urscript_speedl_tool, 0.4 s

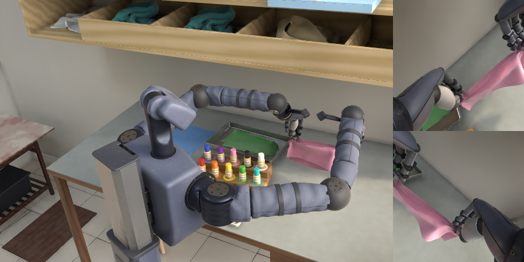R 463 952 1378, -2 100 3, 39 -2 92, 0, tips 15 36 123, 21 47 125, 3 45 124, -13 47 121, -28 49 109. L 300 952 1473, 4 100 0, -63 3 -78, 0, tips 14 -37 122, 21 -49 125, 5 -50 122, -13 -47 121, -27 -49 109. Base. Camera 1128, -5 52 85, 100 10 0

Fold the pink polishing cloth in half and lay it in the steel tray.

speedl(in_tool([0.131, 0.114, 0.006, 0.00, 0.00, 0.03]), a=5) # right
rq_move(255) # right
set_thumb([0.000, 0.000, 0.000]) # right
set_index([0.000, 0.000, 0.000]) # right
set_middle([0.000, 0.000, 0.000]) # right
set_ring([0.000, 0.000, 0.000]) # right
set_little([0.000, 0.000, 0.000]) # right
speedl(in_tool([-0.158, -0.079, -0.006, -0.01, 0.00, 0.03]), a=5) # left
rq_move(255) # left
set_thumb([0.000, 0.000, 0.000]) # left
set_index([0.000, 0.000, 0.000]) # left
set_middle([0.000, 0.000, 0.000]) # left
set_ring([0.000, 0.000, 0.000]) # left
set_little([0.000, 0.000, 0.000]) # left
set_base([0.000, 0.000, 0.000])
